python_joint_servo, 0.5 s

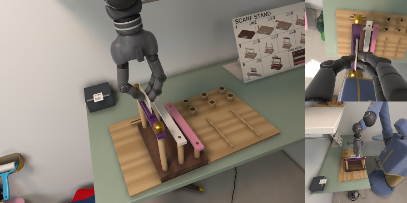R joints 154 1 -117 103 -50 56 -83, 558 178 272, 1 -4 -100, 17 -99 5, 1, tips 0 -13 177, 15 11 178, -15 11 178. Torso joints 421. Base. Camera 90 203 607, 78 -7 -62, -19 -97 -12
arm.servo_j([2.691, 0.011, -2.040, 1.806, -0.870, 0.984, -1.444])
arm.gripper.move(0.001)
arm.move_thumb(0.000, -0.013, 0.177)
arm.move_index(0.015, 0.011, 0.178)
arm.move_middle(-0.015, 0.011, 0.178)
torso.move(0.421)
base.move(0.000, 0.000, 0.000)

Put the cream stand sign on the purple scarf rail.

arm.servo_j([2.690, 0.012, -2.039, 1.807, -0.869, 0.983, -1.443])
arm.gripper.move(0.017)
arm.move_thumb(0.000, -0.022, 0.177)
arm.move_index(0.015, 0.020, 0.178)
arm.move_middle(-0.015, 0.021, 0.179)
